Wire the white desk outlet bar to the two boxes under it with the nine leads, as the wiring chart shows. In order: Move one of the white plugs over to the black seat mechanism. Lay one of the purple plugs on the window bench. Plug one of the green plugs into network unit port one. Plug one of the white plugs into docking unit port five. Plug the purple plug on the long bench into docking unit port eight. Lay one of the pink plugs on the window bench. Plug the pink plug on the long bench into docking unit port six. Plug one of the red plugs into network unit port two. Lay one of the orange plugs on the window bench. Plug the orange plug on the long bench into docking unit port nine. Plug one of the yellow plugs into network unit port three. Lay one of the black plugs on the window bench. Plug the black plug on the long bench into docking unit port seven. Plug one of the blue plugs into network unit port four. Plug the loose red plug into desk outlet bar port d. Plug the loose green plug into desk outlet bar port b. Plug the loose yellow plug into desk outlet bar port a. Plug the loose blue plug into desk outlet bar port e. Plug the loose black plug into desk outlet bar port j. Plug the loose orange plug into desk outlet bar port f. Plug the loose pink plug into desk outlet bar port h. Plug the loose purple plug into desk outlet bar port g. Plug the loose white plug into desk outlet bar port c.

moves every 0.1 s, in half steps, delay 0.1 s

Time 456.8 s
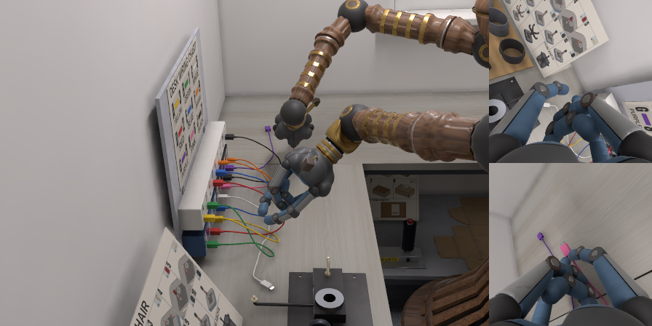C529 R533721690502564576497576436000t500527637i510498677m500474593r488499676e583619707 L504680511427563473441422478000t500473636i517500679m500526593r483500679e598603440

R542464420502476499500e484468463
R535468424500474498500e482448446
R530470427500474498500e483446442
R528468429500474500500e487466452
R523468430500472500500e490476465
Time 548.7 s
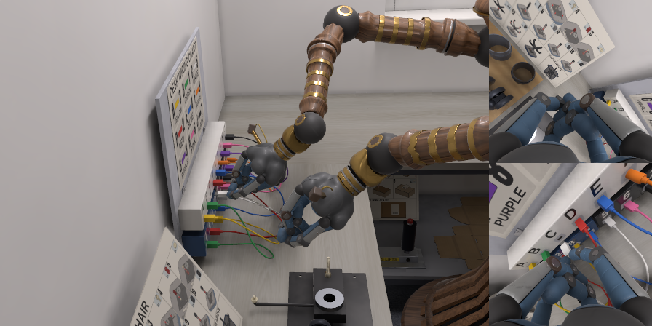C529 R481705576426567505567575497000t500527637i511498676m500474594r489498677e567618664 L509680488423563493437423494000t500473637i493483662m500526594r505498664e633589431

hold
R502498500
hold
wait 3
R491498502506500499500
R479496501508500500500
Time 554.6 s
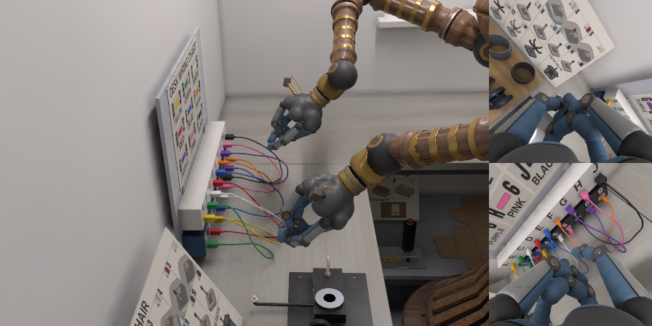C529 R513690623431572505572569497000t500527637i517500679m500474593r482500679e593606717 L509680488423563493437423494000t500473637i493483662m500526594r505498664e633589431

R543496601499504496500
R543496595499502496500
R538498588497502495500
R530498565
R519498542
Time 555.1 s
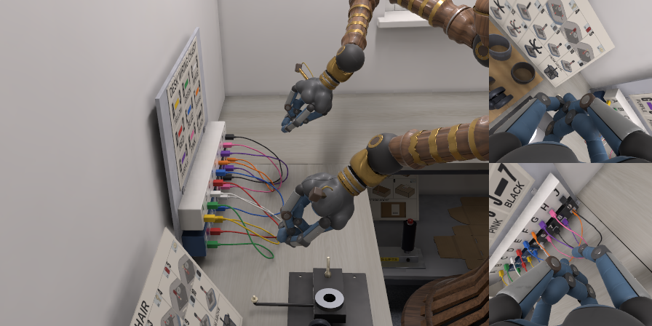C529 R524689649434575505575566494000t500527636i517500679m500474593r482500679e614603735 L509680488423563493437423494000t500473637i493483662m500526594r505498664e633589431

R507500520500500498500
R503500505
hold
hold
hold
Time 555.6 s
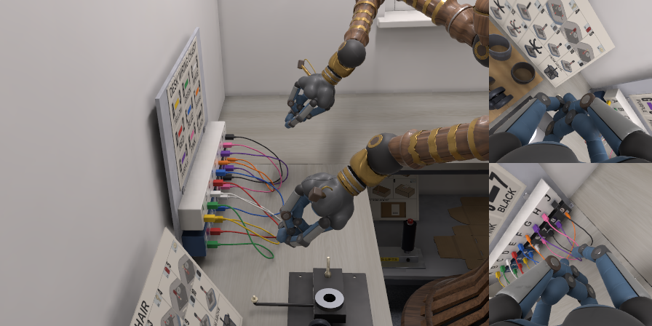C529 R525690652435575505575566494000t500527636i517500679m500474593r482500679e616603737 L509680488423563493437423494000t500474637i493483662m500526594r505498664e633589431

R506496501t500473531i505500500m500532576r495500500 L506494501t500528532i527515517m500470574r474502514e499510496
R508492502t500451541i510500500m500548583r490500500 L508492502t500551542i533515517m500453583r469502515e504516493
R510486500t500443536i515500500m500555577r485500500e503502503 L510486500t500552535i536513514m500446577r466501512e508514492
R515482499t500461513i518500500m500550542r482500500e504510507 L514480501500500502500t500542516i524503502m500444548r476499503e514510493
R516480500t500477502i519500500m500540513r481500500e506514510 L518478502t500524503i521502501m500459514r479500501e516506494
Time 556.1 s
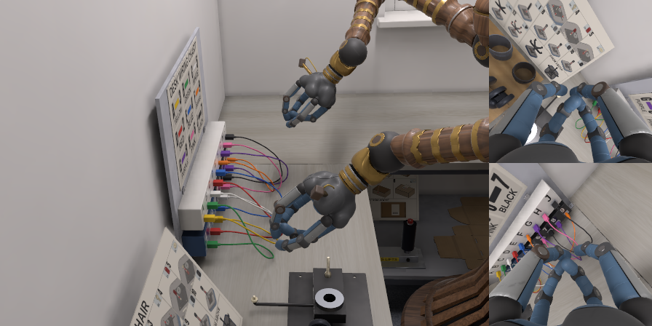C529 R527687652435575505575566494021t500474678i528500679m500514671r471500678e617603738 L510678488423563493437423494018t500524678i526498678m500487671r473501678e636591429

R518480502t500482500i519500500m500530506r481500501e506514510 L518478500t500520501i519502501m500471505r481499501e520508495
R516478500t500483499i519500500m500527504r481500501e507504506 L516478500t500516499i519502501m500476503r481499501e518506494
R516480500t500482500i519500500m500522501r481500500 L516478500t500516499i519501500m500480501r482499500e518506494
R516480500t500482500i519500500m500520500r482500500 L516478500t500517499i519500499m500481500r481500499e515508496
R516480500t500482500i519500500m500519500r482500500 L514480501t500518500i518500500m500481500r482500500e514512493
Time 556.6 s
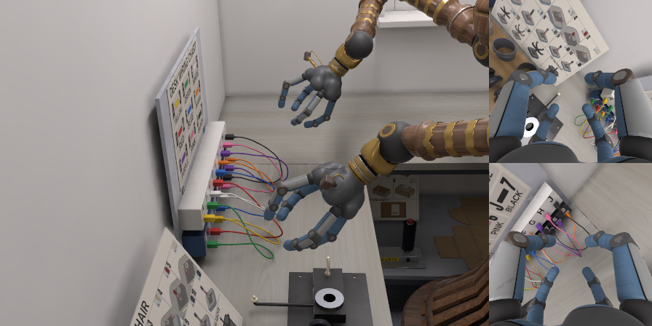C529 R531682652435575505575566494095t500442679i557500679m500557679r443500679e620602739 L514672488423563493437422494092t500556679i556500679m500445679r444500679e643593427

R512486501t500486500i515500500m500515500r485500500 L512486501t500516500i516500500m500483500r484500500e510516492
R508490502 L508490500m500489500e504518493
Le499512496
R502498500
hold
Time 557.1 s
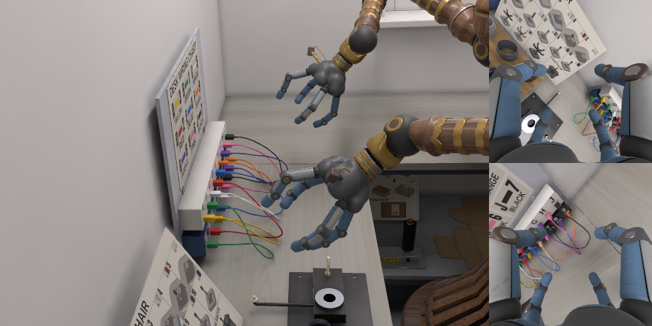C529 R533679651435575505575566494129t500426679i574500679m500574679r426500679e622601739 L516670487423563493437422494129t500574679i574500679m500426679r426500679e645596426

hold
hold
hold
hold
hold
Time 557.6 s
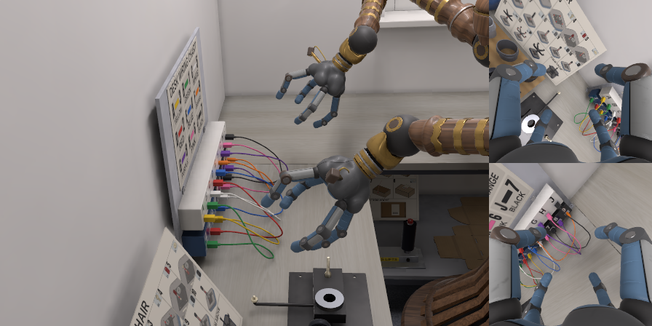C529 R533679651435575505575566494129t500426679i574500679m500574679r426500679e622601739 L516670487423563493437422494129t500574679i574500679m500425679r426500679e645596426

hold
hold
hold
hold
hold
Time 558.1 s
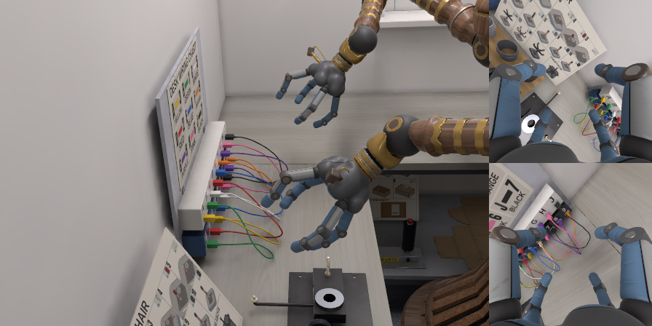C529 R533679651435575505575566494129t500426679i574500679m500574679r426500679e622601739 L516670487423563493437422494129t500574679i574500679m500425679r426500679e645596426

done
